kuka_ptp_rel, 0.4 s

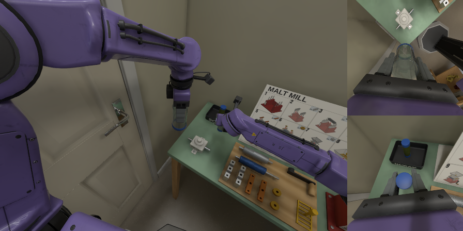R joints 80 34 94 101 16 84 46, 627 -76 126, 71 5 -71, 8 -100 0, 35. L joints 160 -1 22 96 14 -77 152, 484 104 259, 0 0 -100, -96 -28 0, 55. Torso joints 725. Base. Camera 127 23 623, 67 20 -72, 28 -96 0

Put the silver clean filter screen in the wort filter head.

R: PTP_REL {A1 -0.09, A2 -0.21, A3 2.31, A4 6.84, A5 6.82, A6 -4.68, A7 -8.87}
R: GRIP(27.1)
L: PTP_REL {A1 0.04, A2 -0.02, A3 0.03, A4 -0.02, A5 0.03, A6 -0.07, A7 0.05}
L: GRIP(45.6)
